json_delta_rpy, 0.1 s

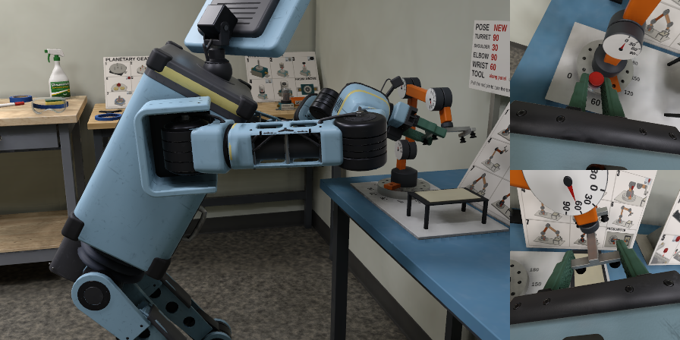R 637 -45 205, 91 -9 -40, 10 -89 44, 64. L 554 175 109, 70 18 -70, 24 -97 0, 20. Base. Camera 151 -1373 500, 4 96 -27, 100 -5 -1

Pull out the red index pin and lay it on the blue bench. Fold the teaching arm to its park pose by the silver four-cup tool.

{"right": {"position": {"x": -10.8, "y": 2.0, "z": -15.3}, "rotation": {"roll": -0.7, "pitch": 0.7, "yaw": -0.9}, "grip": 0.49}, "left": {"position": {"x": -2.7, "y": 5.3, "z": 0.2}, "rotation": {"roll": -0.6, "pitch": 2.4, "yaw": -0.2}, "grip": 0.00}}
